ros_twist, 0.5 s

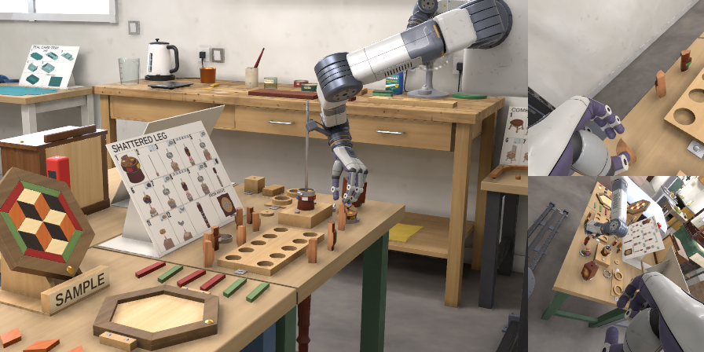R 400 -331 369, 0 0 -100, 32 95 0, 16, tips 17 25 106, 17 69 108, 7 43 74, -10 40 66, -22 39 60. L 403 195 74, 11 24 -97, 91 -42 0, 26, tips 15 -27 124, 23 -67 125, 6 -68 125, -10 -40 65, -21 -39 59. Base. Camera -304 1989 587, 45 -86 -23, -88 -47 0

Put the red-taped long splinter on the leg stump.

right_twist: {linear: {x: 0.000, y: 0.000, z: 0.000}, angular: {x: 0.00, y: 0.00, z: 0.00}}
right_gripper: {position: 0.017}
right_thumb: {thumb_x: 0.000, thumb_y: 0.000, thumb_z: 0.000}
right_index: {index_x: 0.000, index_y: 0.000, index_z: 0.000}
right_middle: {middle_x: 0.000, middle_y: 0.000, middle_z: 0.000}
right_ring: {ring_x: 0.000, ring_y: 0.000, ring_z: 0.000}
right_little: {little_x: 0.000, little_y: 0.000, little_z: 0.000}
left_twist: {linear: {x: 0.001, y: 0.000, z: -0.031}, angular: {x: 0.00, y: 0.01, z: 0.01}}
left_gripper: {position: 0.029}
left_thumb: {thumb_x: 0.000, thumb_y: 0.005, thumb_z: 0.001}
left_index: {index_x: 0.000, index_y: -0.004, index_z: 0.001}
left_middle: {middle_x: 0.000, middle_y: -0.002, middle_z: 0.000}
left_ring: {ring_x: 0.000, ring_y: 0.000, ring_z: 0.000}
left_little: {little_x: 0.001, little_y: 0.000, little_z: 0.002}
cmd_vel: {linear: {x: 0.000, y: 0.000}, angular: {z: 0.000}}
